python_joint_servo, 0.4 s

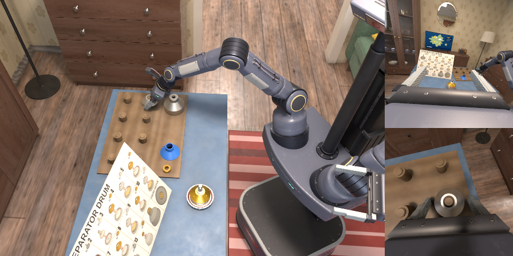R joints 1 42 -52 86 45 21 145, 540 -559 32, 44 -33 -83, -60 -80 0, 91. L joints 19 -34 -20 116 60 77 89, 300 287 412, 77 -64 -7, -63 -77 8, 110. Torso joints 438. Base. Camera 816 534 1213, -25 -57 -78, -91 41 0
right.servo_j([0.016, 0.737, -0.905, 1.503, 0.787, 0.365, 2.534])
right.gripper.move(0.091)
left.servo_j([0.336, -0.589, -0.358, 2.017, 1.051, 1.348, 1.561])
left.gripper.move(0.110)
torso.move(0.438)
base.move(0.000, 0.000, 0.000)

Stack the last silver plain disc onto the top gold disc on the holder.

right.servo_j([0.014, 0.738, -0.906, 1.504, 0.787, 0.364, 2.536])
right.gripper.move(0.064)
